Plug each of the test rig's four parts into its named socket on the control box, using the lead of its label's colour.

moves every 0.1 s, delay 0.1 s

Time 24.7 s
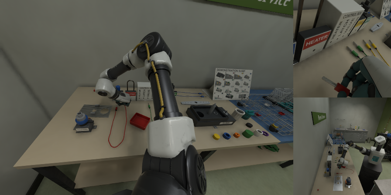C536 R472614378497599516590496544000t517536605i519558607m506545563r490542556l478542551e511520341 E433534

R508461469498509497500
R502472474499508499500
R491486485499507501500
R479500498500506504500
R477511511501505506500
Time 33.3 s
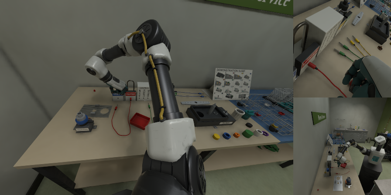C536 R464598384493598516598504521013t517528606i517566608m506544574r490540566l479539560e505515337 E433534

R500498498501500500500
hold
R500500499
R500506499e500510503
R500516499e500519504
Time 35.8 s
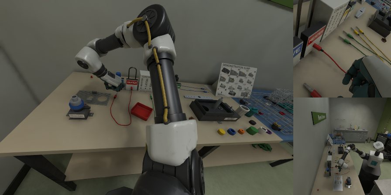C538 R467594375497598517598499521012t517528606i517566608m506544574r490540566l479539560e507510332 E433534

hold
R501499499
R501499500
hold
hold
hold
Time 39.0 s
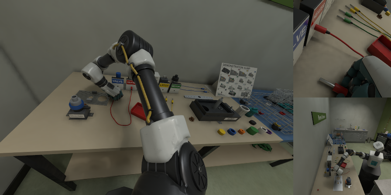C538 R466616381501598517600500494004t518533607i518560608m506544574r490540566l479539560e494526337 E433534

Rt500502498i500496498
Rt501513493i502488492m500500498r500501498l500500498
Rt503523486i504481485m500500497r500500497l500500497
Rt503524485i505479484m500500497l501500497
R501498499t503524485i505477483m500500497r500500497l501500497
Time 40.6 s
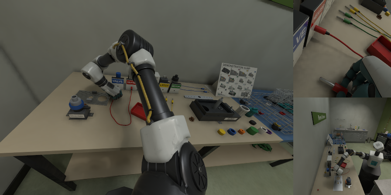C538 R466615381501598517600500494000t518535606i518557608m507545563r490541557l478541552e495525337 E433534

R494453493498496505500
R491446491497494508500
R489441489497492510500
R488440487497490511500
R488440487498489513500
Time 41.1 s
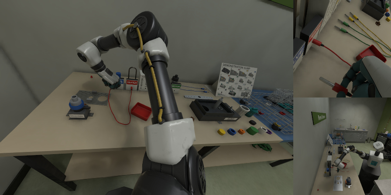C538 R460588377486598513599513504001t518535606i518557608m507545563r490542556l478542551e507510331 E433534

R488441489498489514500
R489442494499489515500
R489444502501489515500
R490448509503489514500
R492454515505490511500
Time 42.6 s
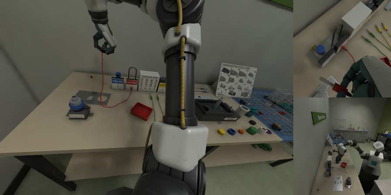C538 R450545382450586508582545535001t518536606i518557608m507545563r490542556l478542551e519499324 E433534

Rt502523484i506476480r500501499 B495505476
B492510457
B489514444
B487516435
B486517432
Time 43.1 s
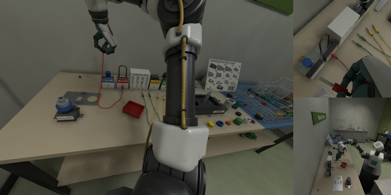C538 R451545381450586508582545535001t518535606i518557608m507545563r490543556l478542551e520499323 E433534

B487516436
B489513446
B492509462
B496505480
hold
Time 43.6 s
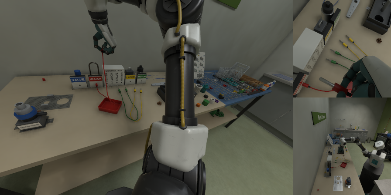C538 R450545382449586508582545535001t518535606i518557608m507545563r490543556l478542551e519500325 E433534

hold
hold
hold
hold
hold
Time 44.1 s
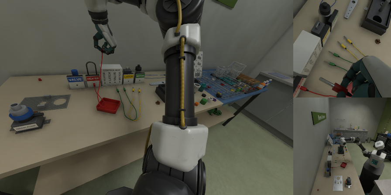C538 R450545382450586508582545535001t518535606i518557608m507545563r490543556l478542551e519499324 E433534

R501503494499500500500
R501509489498499499500
R501517481497498497500
R502525476497497495500
R502535479498498493500
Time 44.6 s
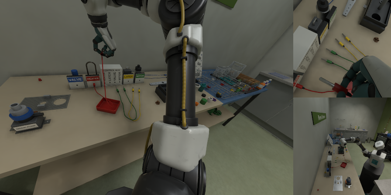C538 R451551376452588504583544535001t518535606i518557608m507545563r490543556l478542551e521499324 E433534

R501542488499498492500
R500549502500498492500
R500552514501498493500
R501554521502498494500
R501553522502498495500
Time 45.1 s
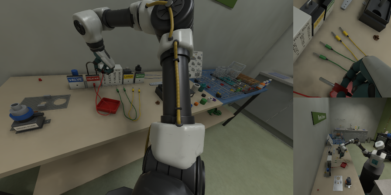C538 R451576377464593502587533538001t518535606i518557608m507545563r490543556l478542551e514507330 E433534

R501547520502498496500
R502540517503498497500
R502528511t502523485i506476479
R502517506502499499500
R501506502
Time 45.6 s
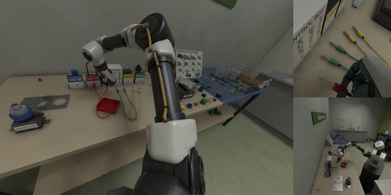C538 R452598386469595504587527541001t518535606i518557608m507545563r490543556l478542551e508515335 E433534

hold
hold
hold
R499502502
R496506506
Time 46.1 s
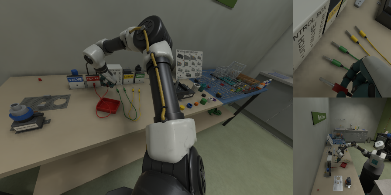C538 R452599387470595505587526542001t518535606i519557608m507545563r490543556l478542551e507516336 E433534

R493514512501500501500
R490518517
R490519518501500501500
R490515517
R493509513
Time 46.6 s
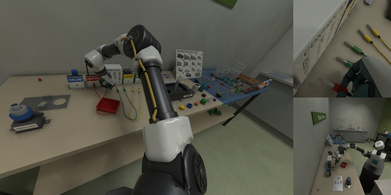C538 R447609395469595505587526542001t518535606i519557608m507545563r490543556l478542551e498523337 E433534

R495503510
R496499507501500501500
R497498506
R498497504501500500500
R499498502
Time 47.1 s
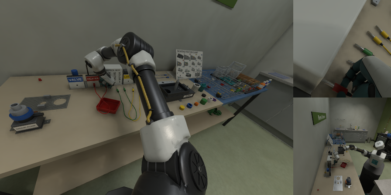C538 R444610400468595506587526542001t518535606i519557608m507545563r490543556l478542551e494527338 E433534

hold
hold
hold
R499498502
R497498506
R496498509
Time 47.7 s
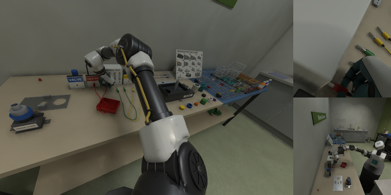C538 R444610401469595506587526542001t518535606i519557608m507545563r490543556l478542551e494528338 E433534

R496497510
R496498510
R495497511
R495497512
R495497511
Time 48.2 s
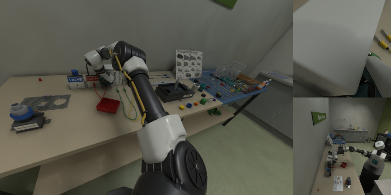C538 R441610407469595506587526542000t516536606i518557608m507545563r490543556l478542551e489534339 E433534

Rt505524483i506476481
R498497505
R500497501
R503497496
R503497495
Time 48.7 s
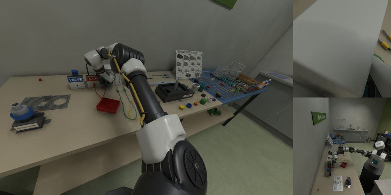C538 R441610407468595507587526542000t516536606i518557608m507545563r490543556l478542551e489534339 E433534

hold
hold
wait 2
Rt502513493i503486492
Rt499500500i500499500
Rt500498500i500502500
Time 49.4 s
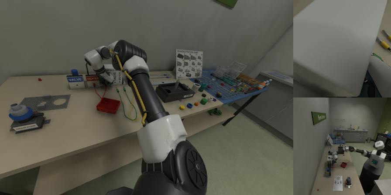C538 R442610406468595506587526543001t517535606i518557608m507545563r490543556l478542551e490532338 E433534

Rt500496500i500504500
Rt500492501i499509499m500499503r500499502l500499501
Rt500491501i499509498m500499506r500498506l501497503
Rt500496500i499505499r500499504l501498505
Rm500500506r500497504
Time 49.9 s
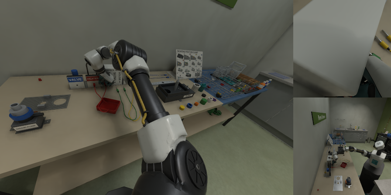C538 R442610405468595506587526543014t517526607i517567608m507544567r490541559l478540553e490532338 E433534

Rt500502499m500500506r500499505
Rl500501503
R502495498l500500503
R504489498m500500501r500500502
R510481497500501499500
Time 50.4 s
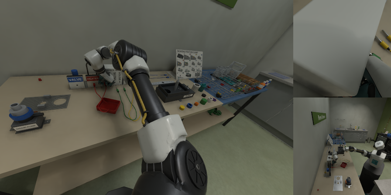C538 R442610405468595506587526543013t517527606i517567608m507544573r490540565l479540558e490532338 E433534

R519475495500503497500r500500501l500500501
R532474494500504496500
R543477493500505495500
R552483493501505493500
R557487492501504492500
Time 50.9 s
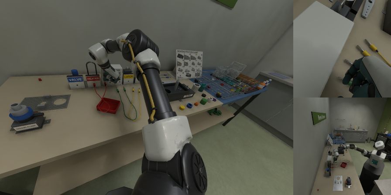C538 R457599404475596508591521537013t517528606i517567608m507544574r490540566l478539559e506522339 E433534

R560490493502502492500
R560491494503501492500
R555493495503501492500
R547494496503500492500
R537496496503500493500
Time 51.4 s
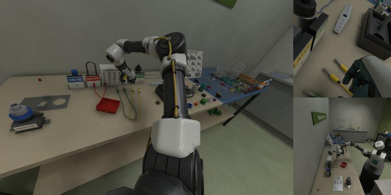C538 R486594402487598513593507535013t517528606i517567608m507544574r490540566l478539559e533525341 E433534

R524496497502500494500
R513497498501501496500
hold
R502499498
hold
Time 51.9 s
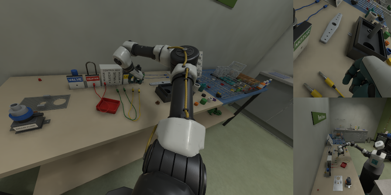C538 R495594401494599516594500535013t517528606i517567608m507544574r490540566l478539559e539529342 E433534

R501498498
hold
R500499499
R500504501501499500500
R500510504501497500500
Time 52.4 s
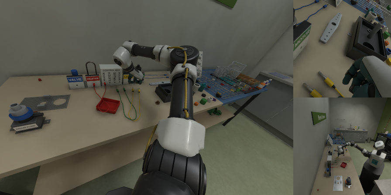C538 R495594401494599516594500535013t517528606i517567608m507544574r490540566l478539559e539529342 E433534

R498521508500495500500
R497529512500494500500
R497533512501494500500
R498531509501495501500
R499527505
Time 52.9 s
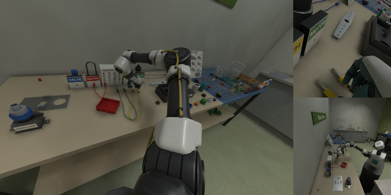C538 R494610407493598516590500544013t517528606i517567608m507544574r490540566l478539559e534533344 E433534

R500520501
R500511499
R500505499
hold
hold
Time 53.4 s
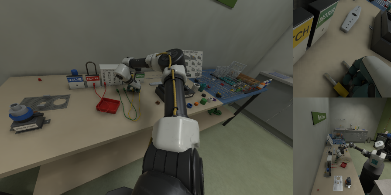C538 R493617408492598516590500545013t517528606i517567608m507544574r490540566l478539559e531534345 E433534

hold
Rt501504500i501495500
R501498498
hold
Rt500503500i500495500
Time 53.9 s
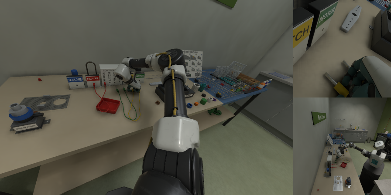C538 R493617408492598516590500545007t518531606i518562608m507544574r490540566l478539559e531534345 E433534

Ri500495500
Rt500498500
Rt501502498i501496497
Rt502513493i503488492m500500498r500500498l501500498
Rt503524487i505481486m500500497r500500497
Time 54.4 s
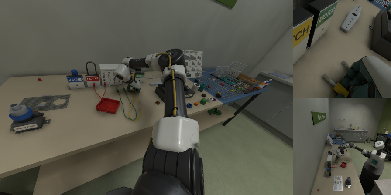C538 R493617408492598516590500545005t518531606i519558607m507544574r490540566l478539559e531534345 E433534

Rt503524486i504480486l501501497
Rt504524486i503478485m500500497r500500497
Rm500500497r500500497l500500498
Rm500500497r500500497l500500498
Rm500500497r500500497l500500498
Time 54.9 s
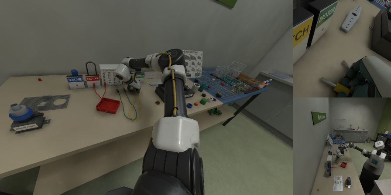C538 R493617408492598516590500545000t517536605i519557607m507544568r490540561l479540555e531534345 E433534

hold
Ri505477483m500500497r500501497l500501498
hold
Rm500500497l500501498
R501495498m500501498r499501498l500501498
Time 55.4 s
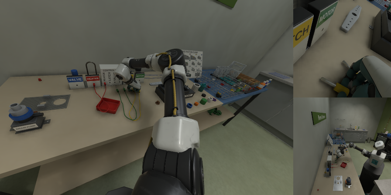C538 R493617408492598516590500545000t517536605i519557607m507544565r490541558l478541553e531534345 E433534

R500489498
R496482496
R489474493499501501500r500502499
R479471488499500504500
R471471483498499507500
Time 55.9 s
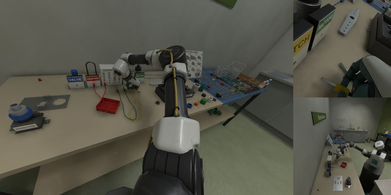C538 R488608406490598515590503544000t517536605i519557607m507545563r490543556l478542551e530529343 E433534

R473476483497499508500
R482482488496500507500
R494489493496501506500
R503494495495502505500
R500496489494502505500
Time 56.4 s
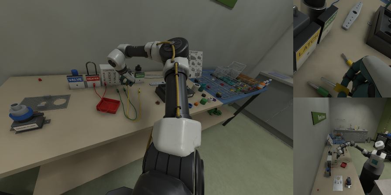C538 R480600401479597510589514543000t517536605i519557607m507545563r490543556l478542551e530525342 E433534

R489493480494501507500
R477488473495500508500
R469483471496499509500
R466483474496498509500
R465485480496498510500
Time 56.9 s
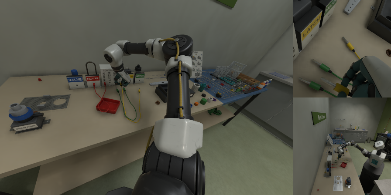C538 R468595388465594500586531541000t517536605i519557607m507545563r490543556l478542551e530521340 E433534

R468493488497499511500
R473502495497500511500
R482509501497500509500
R494512506497501507500
R504510509497501505500
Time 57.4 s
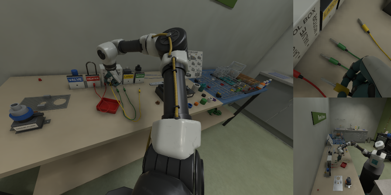C538 R456597387451587495579547539000t517536605i519557607m507545563r490543556l478542551e525520340 E433534

R509506510498501503500
R509502507
R505500502
hold
hold
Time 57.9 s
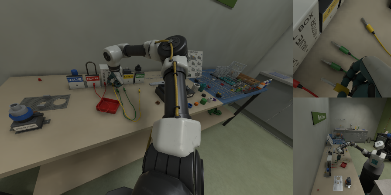C538 R458599390449586494578550537000t517536605i519557607m507545563r490543556l478542551e528524341 E433534

hold
R499501502
R497506506501500501500
R494514513
R491519518502501501500
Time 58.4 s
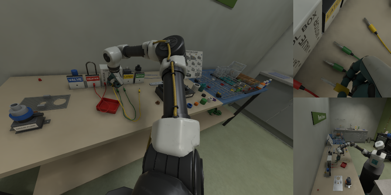C538 R457602393448585494578550538000t517536605i519557607m507545563r490543556l478542551e524525342 E433534

R491520519502501501500
R491516517
R494510514501500501500
R495503511
R497499508501500501500
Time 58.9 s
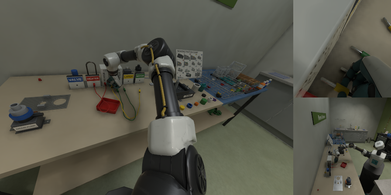C538 R452610402447585496578550538000t517536605i519557607m507545563r490543556l478542551e514529343 E433534

R497498506
R498498504
R499498502
R500498500t506523486
hold
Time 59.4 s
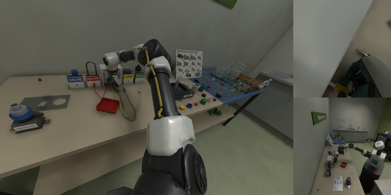C538 R451610404447585496577550538000t517536605i519557607m507545563r490543556l478542551e512530343 E433534

hold
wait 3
R499498502
R498498506
R497498508
R496498510
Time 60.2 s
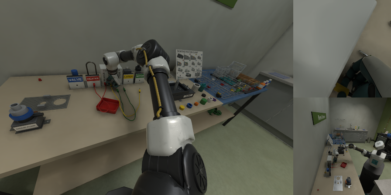C538 R450610406447585496577550538000t517536605i519557607m507545563r490543556l478542551e510530343 E433534

R495498511
R495497512
R495498512
R496498510
R497498507t505523485
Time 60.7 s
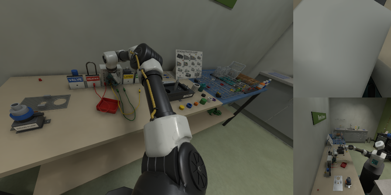C538 R448610411447585496578550538000t516536605i519557607m507545563r490543556l478542551e504535345 E433534

hold
R500498501
R502498496
R502498496
hold
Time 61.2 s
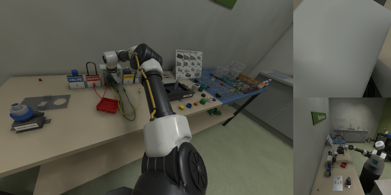C538 R448610410447585497578550538000t516536605i519557607m507545563r490543556l478542551e506533344 E433534

hold
R501497498500500500500
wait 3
Rt503520488i504480486
Rt501509495i501490495
Rt500499500i500500501
Rt500497500i500502500
Rt500495499i500504499
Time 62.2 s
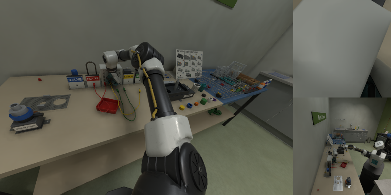C538 R449610410447585497578550538003t516534606i518559609m507545563r490543556l478542551e506533343 E433534

Rt501492500i500508499m500499504r500499504l500499503
Rt501493501i499508499m500498507
Rt501497501i499505500m500498508r500498507l501498506
Rm499500506r500500504l500499503
Rt501502500i500499500m499501504r500500504l500500503
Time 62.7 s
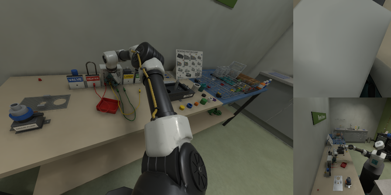C538 R449610410447585497578550538013t517527606i517567607m507543571r490541562l478540556e506533343 E433534

Rm500501503r500500502l500500502
R504494498t500501500m500500502r500500502
R508489498499501499500
R517481497499503497500r500499501l501500501
R525477495498506494500r500499501
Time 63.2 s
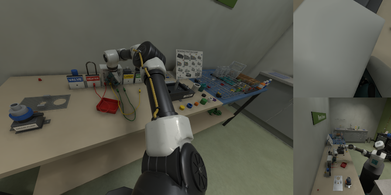C538 R452607409448586497579549536012t517528606i518566607m506543574r490541564l478540558e509531343 E433534

R537476492497510490500
R547479490497514486500r500499501l500499501
R554483489499517483500r500500501
R556488488500520482500
R557490487501521481500
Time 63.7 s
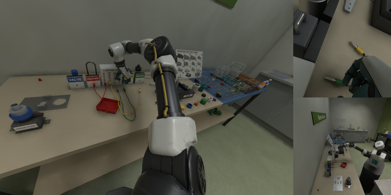C538 R476598406470595505595529512012t517528606i518566607m506543574r490540566l478539559e519526343 E433534

R557490487502521481500
R553490488504519483500
R547492488504517485500
R534494491503512488500
R523495493502508492500
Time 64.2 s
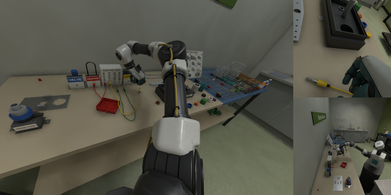C538 R502594401499599515598504483012t517528606i518566607m506543574r490540566l478539559e530528343 E433534

R512496495501505495500
hold
hold
hold
R501504501501497500500
